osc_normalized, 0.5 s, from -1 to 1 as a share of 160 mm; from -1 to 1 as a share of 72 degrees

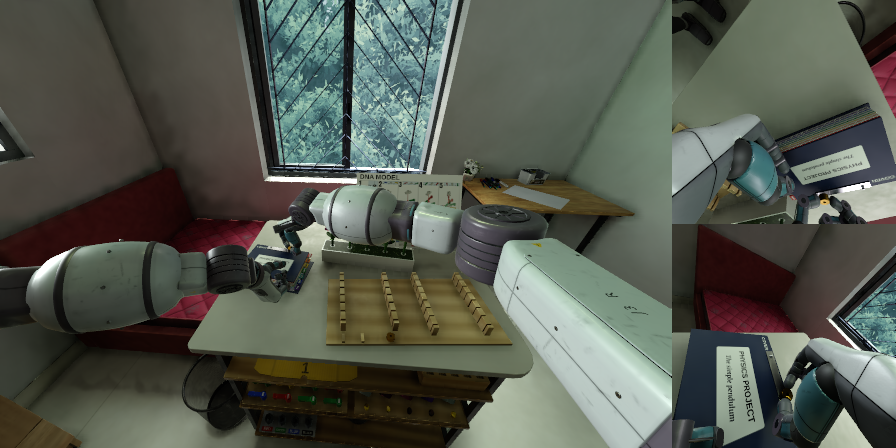R 889 162 55, 0 -1 -100, 81 58 0, 7, tips 24 39 133, 26 79 136, 9 53 90. L 763 166 76, 94 -25 -25, 30 19 94, 0, tips 22 -43 153, 24 -72 155, 9 -54 93. Base. Head 0 32. Camera 241 -1 573, 85 0 -53, 0 -100 0

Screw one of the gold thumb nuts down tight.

[-0.004, -0.009, 0.000, -0.005, 0.003, -0.176, 1.00, 0.022, 0.118, -0.069, 0.026, -0.111, -0.069, 0.000, 0.000, -0.042, 0.000, 0.000, 0.000, 0.000, 0.000, 0.000, 0.87, 0.000, 0.000, 0.000, 0.000, 0.000, 0.000, 0.000, 0.000, 0.000, 0.000, 0.000, 0.000, 0.000, 0.000]
